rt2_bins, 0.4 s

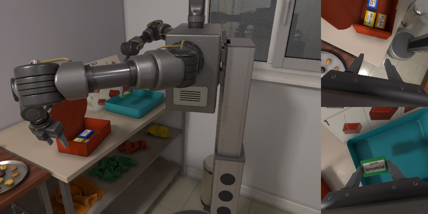R 490 -369 117, 29 -14 -95, -42 -91 0, 68. L 549 250 129, -2 -41 -91, -100 6 -1, 60. Base. Camera -33 982 649, 20 -89 -40, -98 -22 -1

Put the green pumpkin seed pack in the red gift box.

0 140 216 129 128 129 173 100 128 128 128 128 128 128 116 128 128 128
